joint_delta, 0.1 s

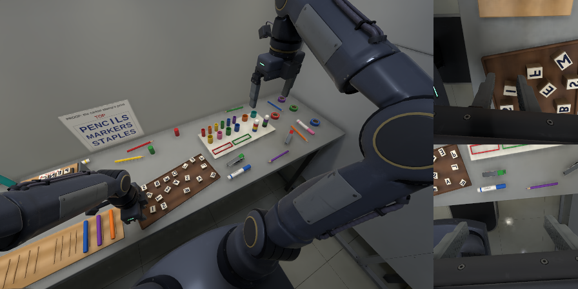R joints 27 -3 23 73 -19 107 -11, 336 -365 377, 0 0 -100, 0 -100 0, 110. L joints -48 24 -30 126 -11 40 112, 331 113 52, 0 0 -100, 99 -10 0, 31. Torso joints 437. Base. Camera 40 -36 648, 58 -30 -76, -46 -89 0

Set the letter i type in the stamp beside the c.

L497514508491508495504500 B500500500
